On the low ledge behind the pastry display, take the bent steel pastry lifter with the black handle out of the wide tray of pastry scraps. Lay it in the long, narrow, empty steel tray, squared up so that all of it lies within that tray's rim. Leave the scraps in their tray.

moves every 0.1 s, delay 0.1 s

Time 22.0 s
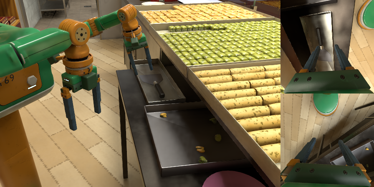C529 R463597382499600500556501583080e426544348 L504602472525597508405526481052e451564494

hold
hold
hold
hold
hold
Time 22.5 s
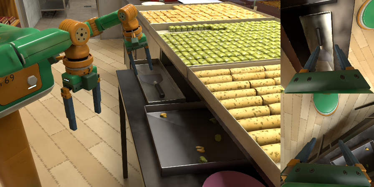C529 R464597382499600500556501583080e426544348 L504602472524597508405525481052e451564494

hold
hold
hold
hold
hold
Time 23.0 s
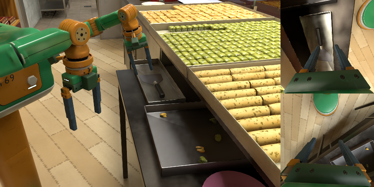C529 R464597382499600500556501583080e426544348 L504602472524597508405525481052e451564494

done
